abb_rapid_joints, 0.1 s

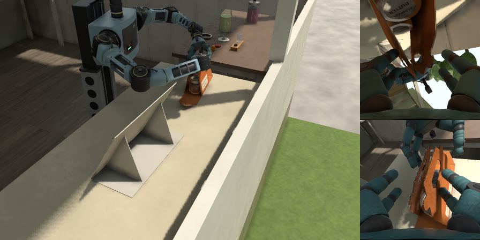R joints 72 33 -71 80 -45 74 -148, 472 8 171, -34 84 -43, 93 24 -27, 70, tips 18 -43 129, 19 43 129, -19 42 129, -19 -43 129. L joints 65 66 -70 118 -69 32 36, 489 75 171, 34 -84 -42, 93 23 28, 68, tips 18 43 129, 19 -42 129, -19 -43 129, -19 43 129. Torso joints 624. Base. Camera 780 -1515 905, -20 79 -58, 97 25 1
T_ROB_R: MoveAbsJ [71.8,33.3,-71.1,79.5,-44.9,73.8,-148.2], vmax, fine, tool0;
T_ROB_R: g_MoveTo 69.8;
T_ROB_R: Set_thumb [18.4,-43.0,128.6];
T_ROB_R: Set_index [18.6,42.9,129.0];
T_ROB_R: Set_middle [-18.6,42.0,129.1];
T_ROB_R: Set_ring [-18.6,-42.8,129.0];
T_ROB_L: MoveAbsJ [64.6,66.0,-70.2,118.1,-68.6,31.7,36.3], vmax, fine, tool0;
T_ROB_L: g_MoveTo 68.5;
T_ROB_L: Set_thumb [18.5,42.7,128.9];
T_ROB_L: Set_index [18.6,-42.0,129.4];
T_ROB_L: Set_middle [-18.6,-42.8,128.9];
T_ROB_L: Set_ring [-18.6,42.9,129.0];
Set_torso [623.6];
Set_base [0.0,0.0,0.0];

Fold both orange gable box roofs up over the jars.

T_ROB_R: MoveAbsJ [70.5,34.2,-72.0,86.6,-47.2,66.4,-143.5], vmax, fine, tool0;
T_ROB_R: g_MoveTo 70.0;
T_ROB_R: Set_index [18.6,42.9,128.5];
T_ROB_R: Set_middle [-18.6,41.8,129.2];
T_ROB_L: MoveAbsJ [65.9,58.8,-71.1,112.3,-70.2,33.7,36.3], vmax, fine, tool0;
T_ROB_L: g_MoveTo 67.5;
T_ROB_L: Set_thumb [18.5,42.4,129.5];
T_ROB_L: Set_index [18.6,-41.0,128.4];
T_ROB_L: Set_middle [-18.6,-43.3,128.9];
T_ROB_L: Set_ring [-18.6,42.8,129.1];
